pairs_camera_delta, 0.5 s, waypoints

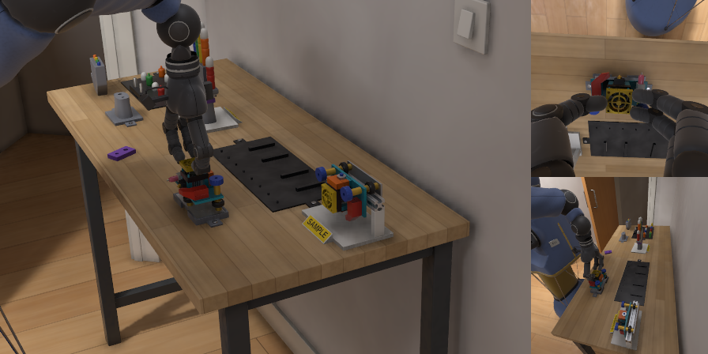R -135 -22 1637, 6 90 42, -40 -37 84, 35, tips 0 -30 158, 15 28 160, -15 28 159. Base. Camera 759, -5 -90 -42

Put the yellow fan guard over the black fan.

position x=+0 y=+3 z=+1 rotation rx=+0.4 ry=-0.4 rz=-0.3 grip=-15 thumb thumb_x=+0 thumb_y=+3 thumb_z=-2 index index_x=+0 index_y=-3 index_z=-1 middle middle_x=+0 middle_y=-2 middle_z=-1 | base forward=+0 left=+0 turn_left=+0.0
